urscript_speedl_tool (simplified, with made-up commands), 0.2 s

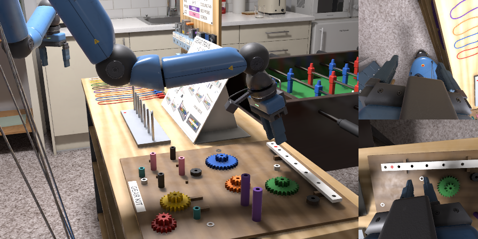R 239 423 1041, 32 94 13, 38 0 -93, 27. L -517 370 1759, 0 100 0, 95 0 -32, 94. Base. Camera 524, -1 34 94, 100 3 0

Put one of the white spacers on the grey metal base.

right: speedl(in_tool([-0.015, 0.018, 0.050, 0.00, 0.00, 0.00]), a=5)
right: rq_move(181)
left: speedl(in_tool([0.000, 0.000, 0.000, 0.00, 0.00, 0.00]), a=5)
left: rq_move(0)
set_base([-0.001, -0.002, 0.00])
